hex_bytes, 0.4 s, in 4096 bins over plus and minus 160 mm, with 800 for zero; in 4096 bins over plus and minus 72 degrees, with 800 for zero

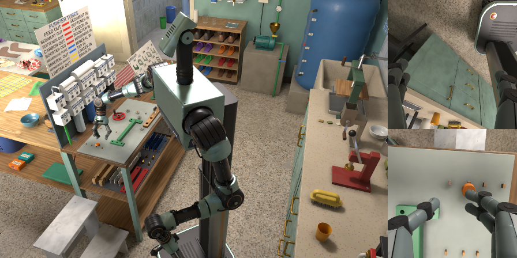R -584 1213 1460, -9 96 -27, -97 -3 23, 38, tips 0 -28 146, 12 27 147, -12 27 147. L -64 1215 672, 39 92 0, -37 16 91, 126, tips 0 75 145, 12 -74 147, -12 -74 147. Base. Camera 1293, -1 62 78, 100 1 0

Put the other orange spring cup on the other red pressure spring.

8048478348087FE802B3980080080080080080080080080083A8197EC8047F780000080080080080080080080080080092F76480C
